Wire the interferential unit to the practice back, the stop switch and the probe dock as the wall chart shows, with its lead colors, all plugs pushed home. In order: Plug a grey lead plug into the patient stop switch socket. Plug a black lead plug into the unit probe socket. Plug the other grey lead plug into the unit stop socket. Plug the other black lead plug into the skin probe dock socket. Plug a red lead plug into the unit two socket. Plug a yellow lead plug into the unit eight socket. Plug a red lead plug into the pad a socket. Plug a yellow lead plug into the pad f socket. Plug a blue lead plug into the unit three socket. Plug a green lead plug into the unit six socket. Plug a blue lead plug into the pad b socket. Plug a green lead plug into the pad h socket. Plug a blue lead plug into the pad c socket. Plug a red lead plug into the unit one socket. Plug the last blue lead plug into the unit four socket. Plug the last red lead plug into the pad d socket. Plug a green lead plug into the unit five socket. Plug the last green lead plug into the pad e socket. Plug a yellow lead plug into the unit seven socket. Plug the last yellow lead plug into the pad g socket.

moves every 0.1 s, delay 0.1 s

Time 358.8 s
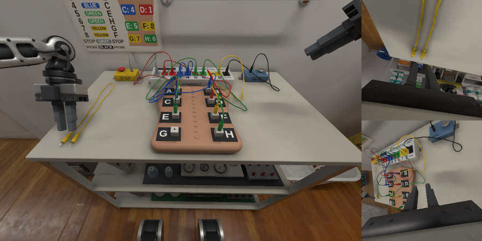C546 R589534347456582536590542513021e623514261 L417575313499580440600500498020e389515281 E500546

L499511499
L499516499
L499518500
L500517500
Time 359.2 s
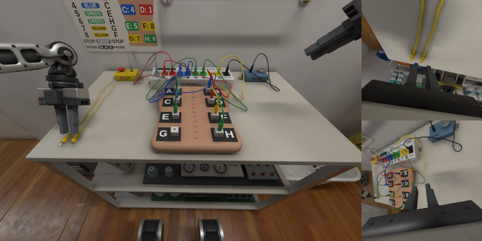C546 R589534347456582536590542513021e623514261 L417579313499580440600500498020e389517281 E500546

L500513500
L500508500
hold
hold
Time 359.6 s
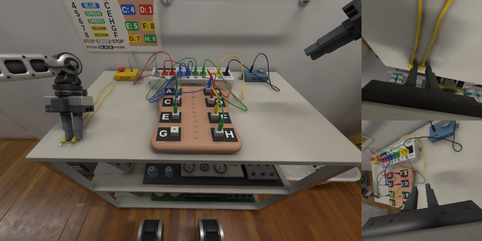C546 R589534347456582536590542513021e623514261 L416585313499580440600500498020e390519282 E500546

hold
L500500500500500499480
hold
hold
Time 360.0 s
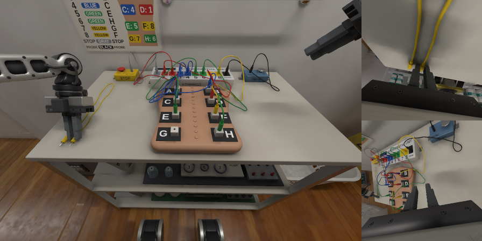C546 R589534347456582536590542513021e623514261 L416585313499580440600500498011e390520282 E500546

hold
hold
hold
L501488501
L502474501501500500500
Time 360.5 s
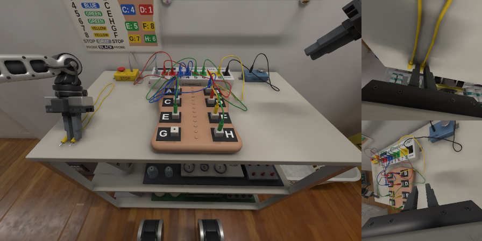C546 R589534347456582536590542513021e623514261 L416584313499580440600499498011e390520282 E500546

L506464503503500500500
L510458506505501500500e503478496
L515455510509502500500e505476497
L520455512511503500500
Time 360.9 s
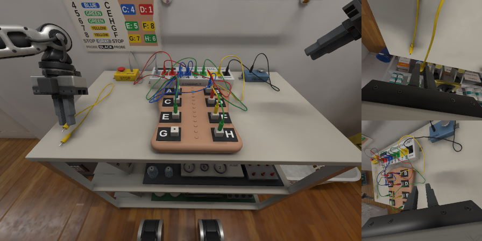C546 R589534347456582536590542513021e623514261 L420567315499584446600500497011e390513280 E500546

L524458515512504500500
L528461518513503499500
L533465520513503499500
L536468522513503499500e524473507
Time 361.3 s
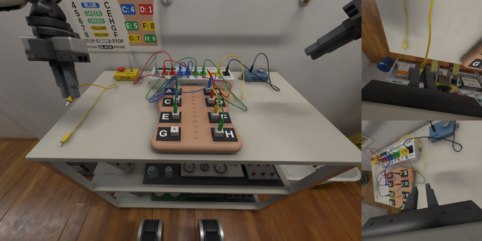C546 R589534347456582536590542513021e623514261 L431549322497593463600500492011e394504281 E500546

L538471524513503498500e527472507
L539474525513504498500e527480508
L541479527514504498500e528486510
L543482528514503498500e528488509
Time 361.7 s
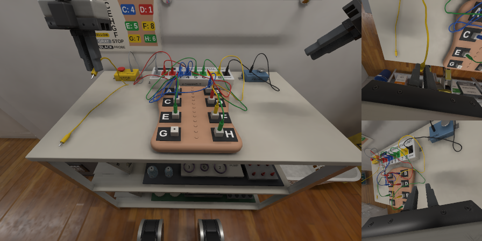C546 R589534347456582536590542513021e623514261 L449536333498598483599500486011e406493285 E500546

L544485528515503497500
L545488528515504497500
L546492529515504497500
L547495530515504497500
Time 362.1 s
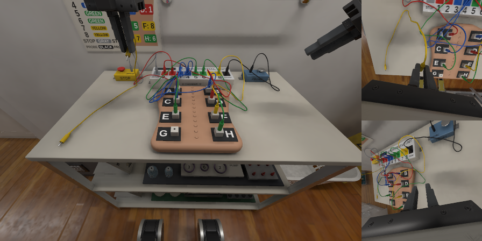C546 R589534347456582536590542513021e623514261 L469530346501600505598500481011e419489290 E500546

L546499530516504496500
L546502530517504496500
R500500500 L545506529518505495500
L544508528518505495500
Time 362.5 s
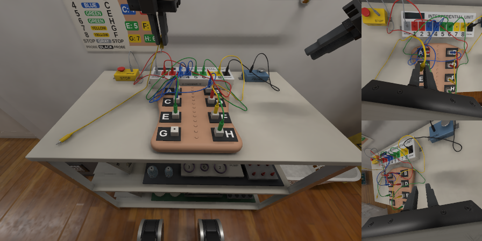C546 R589534347456582536590542513021e623514261 L489529359507596528597500475011e432489294 E500546

L541511526518505494500
L538514525518504494500
L534517523517504494500
L531518521517505494500
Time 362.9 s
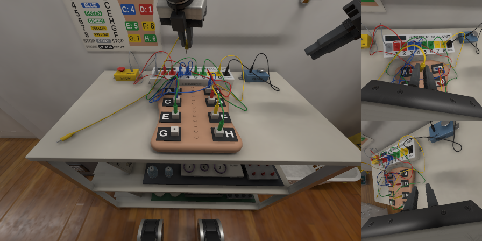C546 R589534347456582536590542513021e623514261 L508535370518584552595500468011e440492297 E500546

L527518519518505493500
L525519517517505493500
L524522517514504494500
L523526518511503495500
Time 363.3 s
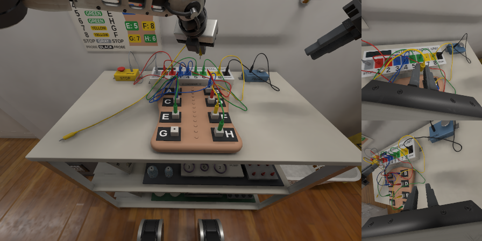C546 R589534347456582536590542513021e623514261 L520542378529566569592500461011e444496300 E500546

L524530521507502497500
L524534525
L520531529
L515524529
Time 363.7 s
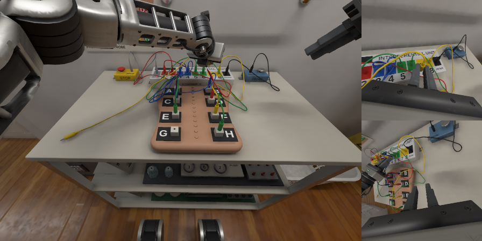C546 R589534347456582536590542513021e623514261 L531556388533559573591500459011e455508303 E500546

L509514525
L504506519
L500502511
hold
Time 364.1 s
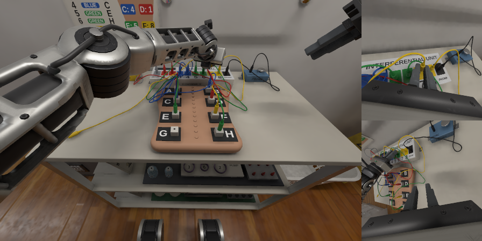C546 R589534347456582536590542513021e623514261 L535561398533559574591500459011e468522303 E500546

hold
hold
L501505499
L503509498
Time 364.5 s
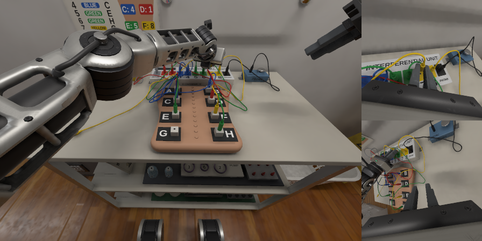C546 R589534347456582536590542513021e623514261 L534561398533559574591500459011e469523303 E500546

L503509498501500501500
L501507499
L500506500
L499506500
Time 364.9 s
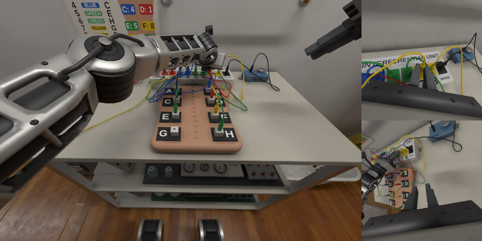C546 R589534347456582536590542513021e623514261 L535565398533558574591501459011e470524303 E500546

L499506500
L500506500
L500506500499500500500
hold
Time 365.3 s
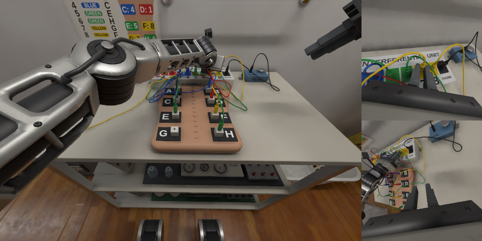C546 R589534347456582536590542513021e623514261 L535567398533558575591501459011e470526303 E500546

hold
L499507499
L499512499
L499514498
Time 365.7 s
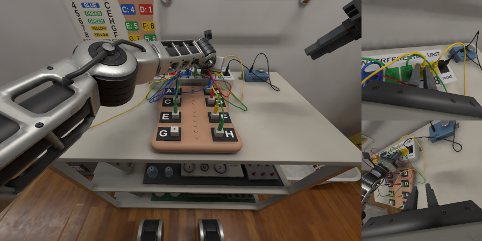C546 R589534347456582536590542513021e623514261 L535568398533558575591500459011e470526303 E500546

L499516498
L499514498
hold
L499508498
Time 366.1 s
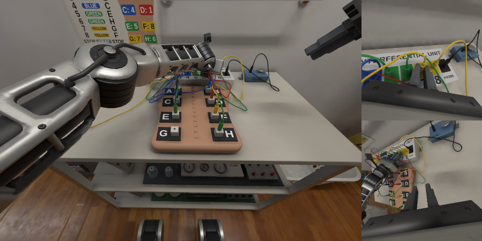C546 R589534347456582536590542513021e623514261 L535569398534556575591500459011e470527304 E500546

L499503499
L500500499
L500499500
L500498500
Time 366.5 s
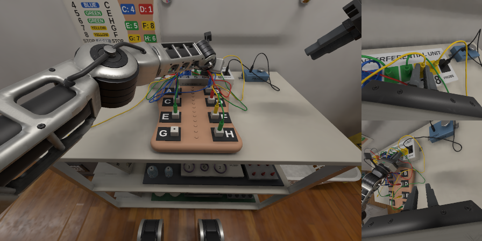C546 R589534347456582536590542513021e623514261 L535569398533558574591500459011e470527303 E500546

hold
hold
hold
L500498499500500500515
L500498499500500500510
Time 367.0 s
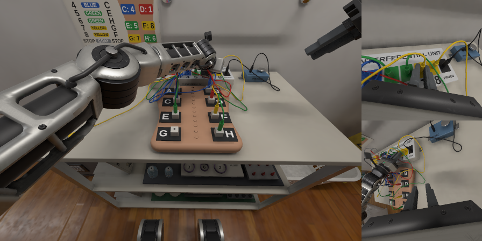C546 R589534347456582536590542513021e623514261 L535569398533559574591500459011e471527303 E500546

hold
hold
L497496498
L493486492
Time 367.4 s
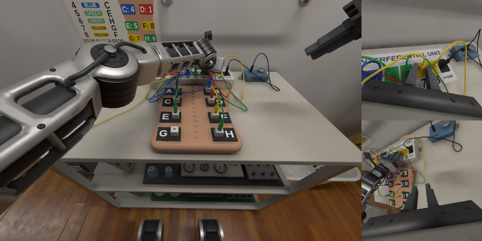C546 R589534347456582536590542513021e623514261 L535568398533559574591500459021e471527303 E500546

L487479487497501502500
L480479482491503504500
L474481478486504506500
L469482475485505507500
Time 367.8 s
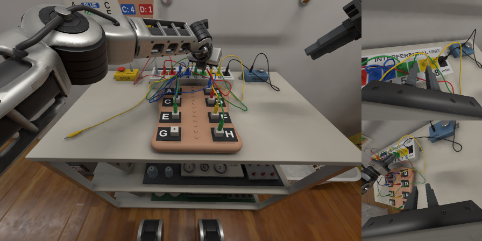C546 R589534347456582536590542513021e623514261 L528560391532566568590500457021e460517305 E500546

L466484473485505508500
L462487472485505508500
L459489471485505508500
L457490471486504508500e469484493
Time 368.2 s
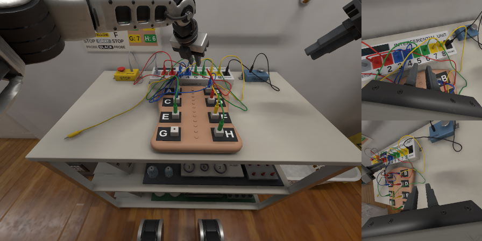C546 R589534347456582536590542513021e623514261 L512553379528582549587501451021e445508304 E500546

L457492471486504508500e471486492
L457495471486504508500e472490492
L457497471487504508500
L456497471488504508500
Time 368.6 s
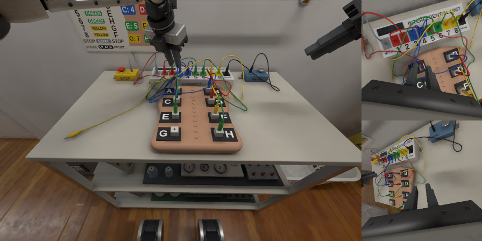C546 R589534347456582536590542513021e623514261 L493550367519593531584501446021e432502301 E500546

L455498471488504508500
L455500472488504508500
L455501472488504508500
L455502472488504508500
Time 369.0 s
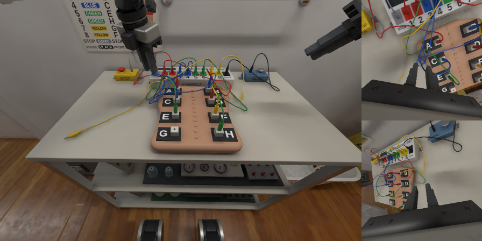C546 R589534347456582536590542513021e623514261 L473549354509599514581501441021e419500296 E500546

L455504472488504508500
L455505472488504509500
L455506472488504509500e481499487
L455508472488504510500
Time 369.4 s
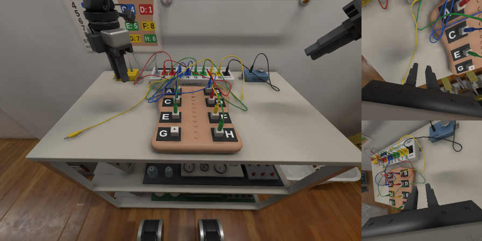C546 R589534347456582536590542513021e623514261 L454551342497600497577501436021e408500291 E500546

L455510472488504510500
L456512473487504511500
L457514474487505512500
L460516476487505512500
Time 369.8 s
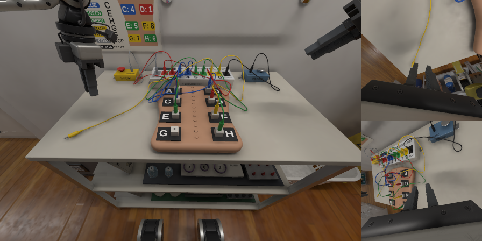C546 R589534347456582536590542513021e623514261 L434555330481596480573500432021e400501285 E500546

L464519479487504512500
L469521481488504512500e497506500
L475522485489505512500
L481522489489505512500
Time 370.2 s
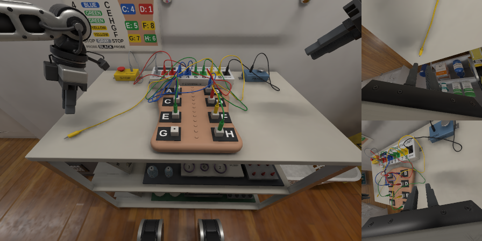C546 R589534347456582536590542513021e623514261 L419564321462586465568500427021e396504283 E500546

L487523492492503509500
L493521496496501505500
L497515498
L499507500
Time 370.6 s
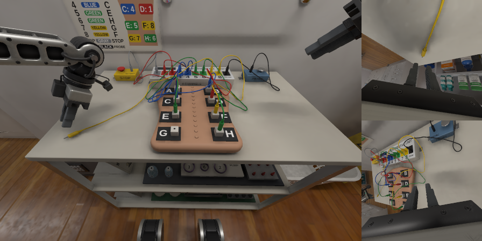C546 R589534347456582536590542513021e623514261 L414573318451577458565500424021e398508287 E500546

L500501500500500500500
L500500500
hold
L500504500
L499511499
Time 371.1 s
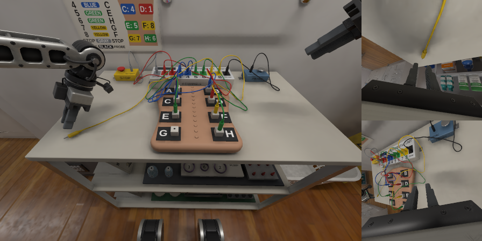C546 R589534347456582536590542513021e623514261 L413574318451577458565500424021e398509287 E500546

L499516499
L499518499
L499517500
L500513500
